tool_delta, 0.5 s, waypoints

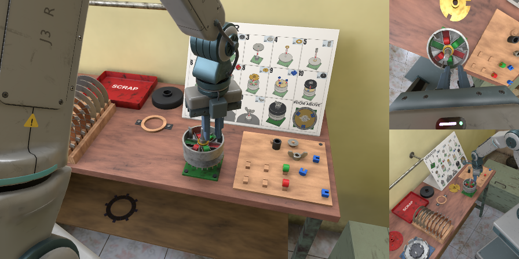R 31 446 517, 0 100 0, 97 0 26, 16. Camera 578, -1 64 77, 100 2 0

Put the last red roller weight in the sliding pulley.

R399654568500499556508
